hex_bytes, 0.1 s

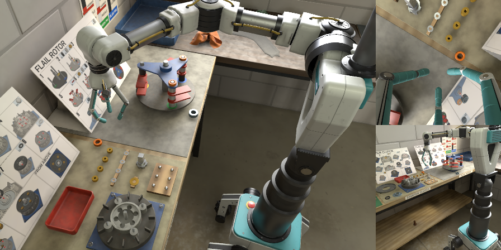R -234 732 717, 2 100 0, -98 2 20, 45, tips 0 -29 199, 25 14 199, -25 15 200. Base. Camera 1624, 4 73 68, 100 -5 0

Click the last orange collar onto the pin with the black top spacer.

8B486F8757F67FE802BDD800800800800800800800800800800800800
